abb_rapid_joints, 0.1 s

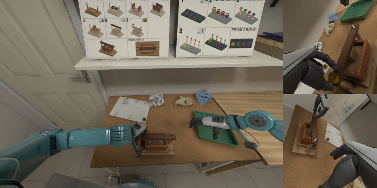R joints 57 70 -72 109 95 -46 -37, 413 -266 192, 0 0 -100, 42 91 0, 96, tips 15 -12 123, 21 106 124, 4 106 125. L joints 37 35 -72 128 11 -80 57, 349 63 145, 0 0 -100, -92 40 0, 7, tips -2 -31 124, 31 -61 125, 7 -44 70. Torso joints 384. Base. Head 11 43. Camera 125 15 686, 72 13 -68, 18 -98 0
T_ROB_R: MoveAbsJ [57.1,70.0,-71.9,108.8,94.7,-46.1,-37.1], vmax, fine, tool0;
T_ROB_R: g_MoveTo 96.0;
T_ROB_R: Set_thumb [15.0,-12.0,123.1];
T_ROB_R: Set_index [21.2,105.6,124.3];
T_ROB_R: Set_middle [4.1,106.3,125.3];
T_ROB_L: MoveAbsJ [36.5,34.7,-72.3,128.1,11.1,-80.3,56.5], vmax, fine, tool0;
T_ROB_L: g_MoveTo 7.0;
T_ROB_L: Set_thumb [-1.7,-30.6,124.5];
T_ROB_L: Set_index [31.2,-61.4,125.1];
T_ROB_L: Set_middle [6.9,-43.8,70.3];
Set_torso [384.1];
Set_base [0.0,0.0,0.0];
Set_head [10.5,43.1];

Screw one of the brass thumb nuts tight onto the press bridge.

T_ROB_L: g_MoveTo 18.0;
T_ROB_L: Set_thumb [12.3,-22.6,124.5];
T_ROB_L: Set_index [17.2,-69.4,125.1];
T_ROB_L: Set_middle [6.9,-43.8,70.0];
Set_base [-0.1,0.0,0.0];
